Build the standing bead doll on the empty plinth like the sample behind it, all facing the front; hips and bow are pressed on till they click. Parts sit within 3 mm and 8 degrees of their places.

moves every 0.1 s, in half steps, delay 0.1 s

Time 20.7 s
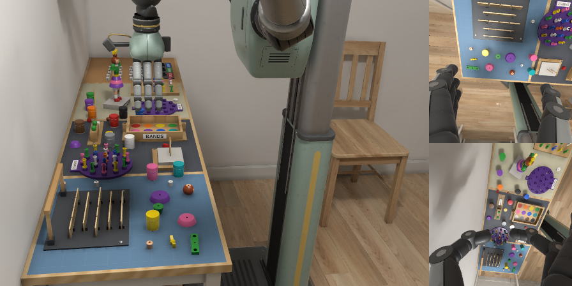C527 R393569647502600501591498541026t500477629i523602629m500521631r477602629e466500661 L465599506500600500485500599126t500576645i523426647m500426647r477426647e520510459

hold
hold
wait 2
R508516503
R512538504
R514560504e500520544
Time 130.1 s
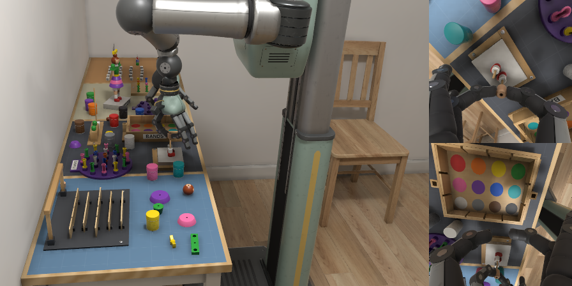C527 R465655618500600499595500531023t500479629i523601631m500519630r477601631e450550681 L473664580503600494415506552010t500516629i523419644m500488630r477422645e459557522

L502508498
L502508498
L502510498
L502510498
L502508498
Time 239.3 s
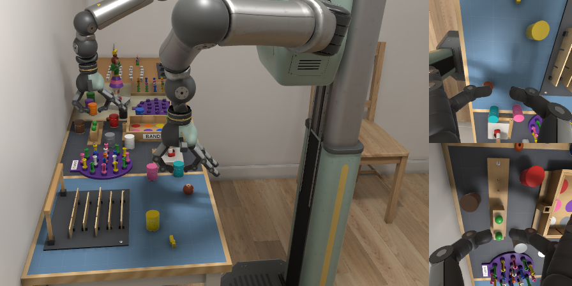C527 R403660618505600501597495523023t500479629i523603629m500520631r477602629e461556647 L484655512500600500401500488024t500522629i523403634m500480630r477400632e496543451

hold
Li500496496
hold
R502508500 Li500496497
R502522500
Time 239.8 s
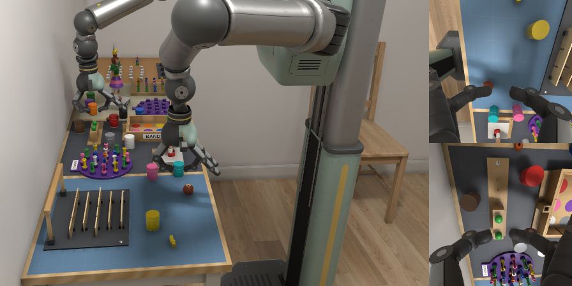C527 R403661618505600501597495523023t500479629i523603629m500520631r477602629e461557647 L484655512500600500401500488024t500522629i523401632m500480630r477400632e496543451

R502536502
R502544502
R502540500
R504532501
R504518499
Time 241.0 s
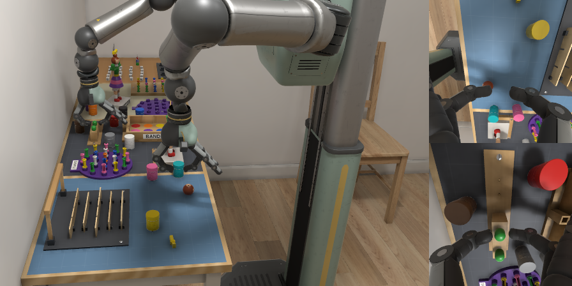C527 R403672618505600501597495523018t500481629i523603629m500517631r477602629e460564643 L484655512500600500401500488024t500522629i523397629m500480630r477400632e496543451

Rt500499500m500495500
Rt500499499m500495500
Rm500495500
Rt500500499m500500499
Rt500503498i500498501m500498498r500498502
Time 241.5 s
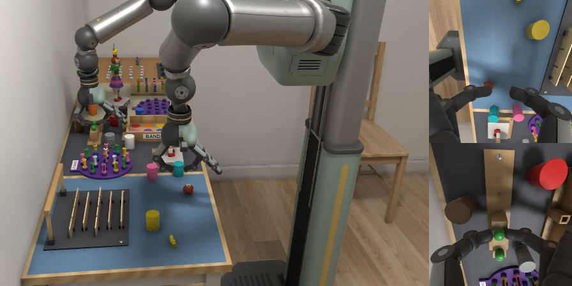C527 R403672618505600501597495523015t500480629i523603629m500512631r477602629e460564643 L484655512500600500401500488024t500522629i523397629m500480630r477400632e496543451

Rt500505498i500495505m500496497r500495504
Ri500494505r500494505
Rt500505498i500494505m500495498r500494505
Ri500494505r500494505
Ri500494505m500495498r500493505
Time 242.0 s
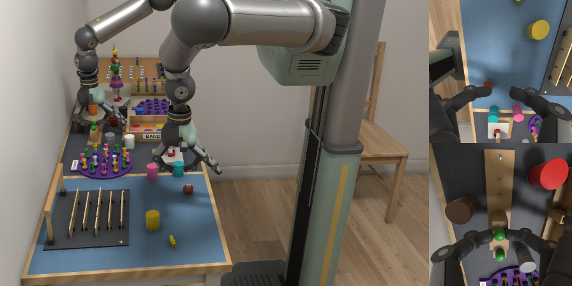C527 R403672618505600501597495523014t500481629i523595635m500512630r477595635e460564643 L484655512500600500401500488024t500522629i523397629m500480630r477400632e496543451

Ri500493505r500493505
Ri500494504r500493504
Rr500493504
Ri500496502r500493504
Ri500496502r500493504
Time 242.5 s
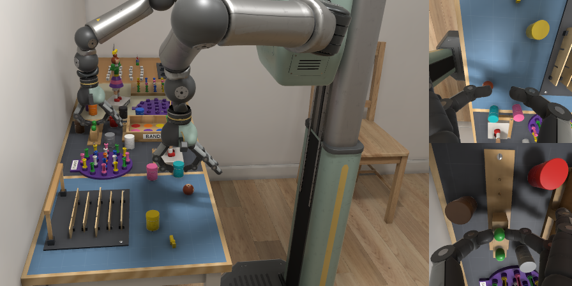C527 R403672618505600501597495523014t500481629i523587641m500512630r477585642e460564643 L484655512500600500401500488024t500522629i523397629m500480630r477400632e496543451

Rt500505498i500496503r500493504
Ri500495503r500494503
Ri500496502
Ri500501499
R504494501i500501499
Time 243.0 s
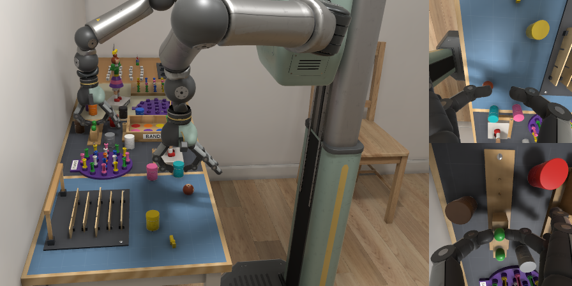C527 R403672618505600501597495523014t500481629i523583643m500512630r477578645e460564643 L484655512500600500401500488024t500522629i523397629m500480630r477400632e496543451

R504478501i500499500
R504458501
R506438497t500505498i500497501m500495498
R513430492i500497501
R533424478i500497501
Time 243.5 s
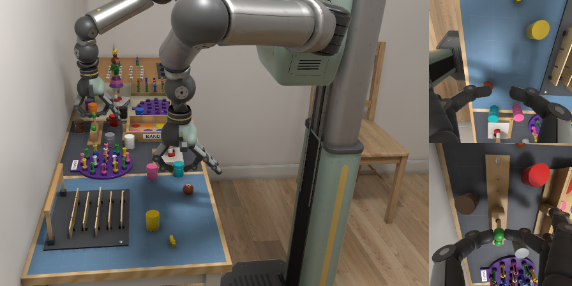C527 R404660617504600501597496523011t500483629i523580644m500512630r477578645e461557648 L484655512500600500401500488024t500522629i523397629m500480630r477400632e496543451

R557422465
R575420454e513448526
R584422445e512440516
R591424440e512432504
R593428440e511434495
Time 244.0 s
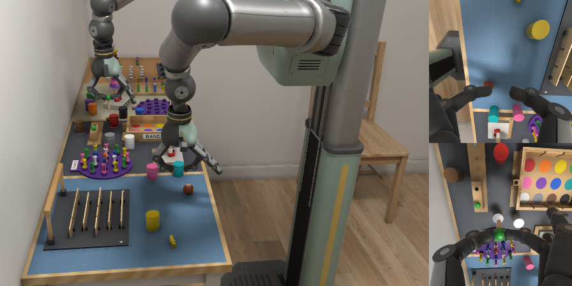C527 R426637602504600501597496523011t500483629i523578645m500512630r477578645e465541656 L484655512500600500401500488024t500522629i523397629m500480630r477400632e496543451

R595432440e510436485
R597436439500500498500e508446483
R597440437e509442475
R598444435e509442467
R602446435
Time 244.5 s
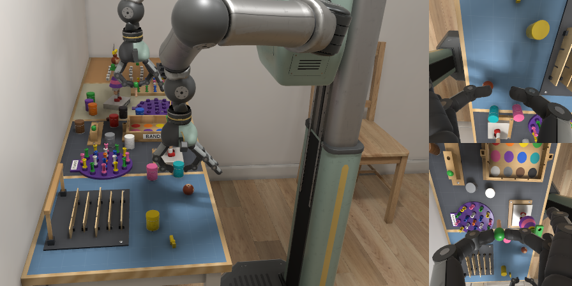C527 R453621585504600501597496523011t500483629i523578645m500512630r477578645e469524651 L484655512500600500401500488024t500522629i523397629m500480630r477400632e496543451

R602452435
R591466442
R577480450
R555502463
R533524478
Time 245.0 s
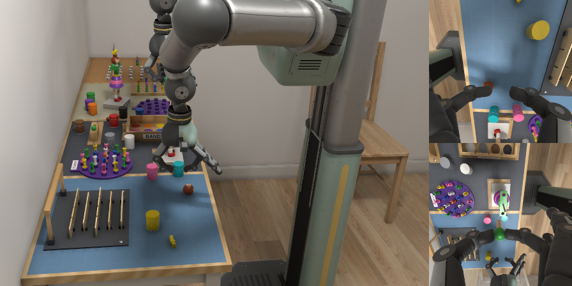C527 R472615572504600501597495523011t500483629i523578645m500512630r477578645e468519641 L484655512500600500401500488024t500522629i523397629m500480630r477400632e496543451

R515548492e485524480
R506564499
R502560502
R502544502
R502522502
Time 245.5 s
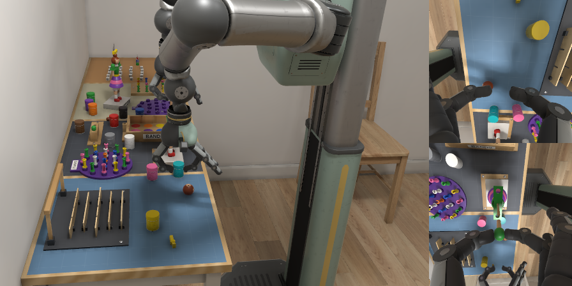C527 R474630571505600501597495523011t500483629i523578645m500512630r477578645e463527636 L484655512500600500401500488024t500522629i523397629m500480630r477400632e496543451

hold
hold
Rt500503499m500493497
R502504502498500500500
R499508504494500499500
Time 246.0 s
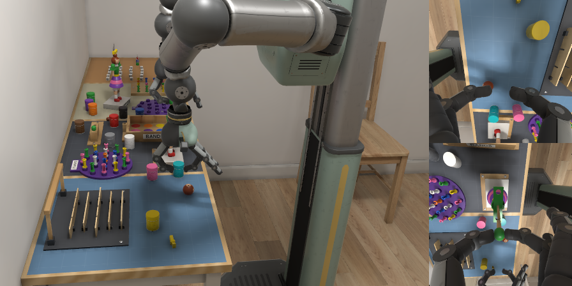C527 R474631571505600500597495523011t500483629i523578645m500512631r477578645e463528637 L484655512500600500401500488024t500522629i523397629m500480630r477400632e496543451

R499510504
R502508502
R504508501
R502508500
R502508500
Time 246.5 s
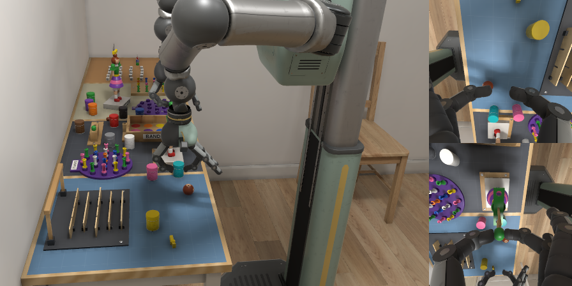C527 R473634571506600498597495523011t500483629i523578645m500512631r477578645e463530638 L484655512500600500401500488024t500522629i523397629m500480630r477400632e496543451

R502510500
R502510502
R502508502
R502508500
R502508500
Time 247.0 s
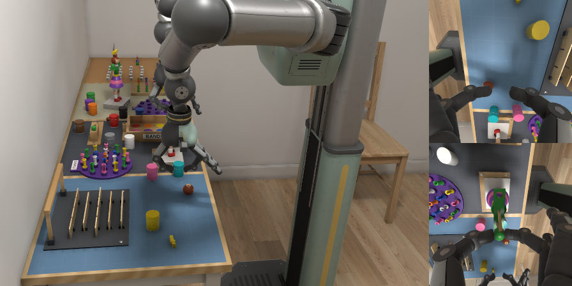C527 R473636571506600498597495523011t500483629i523578645m500512631r477578645e462532638 L484655512500600500401500488024t500522629i523397629m500480630r477400632e496543451

R502508500
R504508503
R504510503
R502510500
R502508500
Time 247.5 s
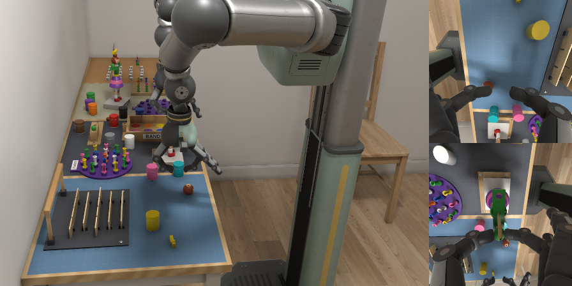C527 R474640571506600498597495523011t500483629i523578645m500512631r477578645e461534637 L484655512500600500401500488024t500522629i523397629m500480630r477400632e496543451

R502508500
hold
hold
Rm500494496
Rt500501499m500497498
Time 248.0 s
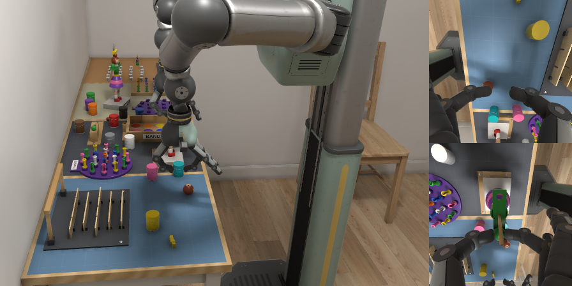C527 R474641571505600498597495523011t500483629i523578645m500512630r477578645e461535637 L484655512500600500401500488024t500522629i523397629m500480630r477400632e496543451

Rt500499500m500499500
Rm500501500
Rt500499500
Rt500499500m500501500
Rt500498500m500502500
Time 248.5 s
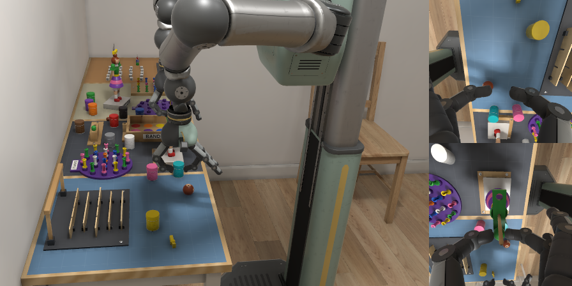C527 R474640571506600498597495523015t500481629i523578645m500514631r477578645e461535637 L484655512500600500401500488024t500522629i523397629m500480630r477400632e496543451

Rt500494501i500503499m500506500r500503499
R502496500t500495500i500512493m500506500r500513493
R502480502t500498500i500514492r500514492
R502458502t500501500i500514492r500514492e511466510
R502434502t500502500i500511493r500513491
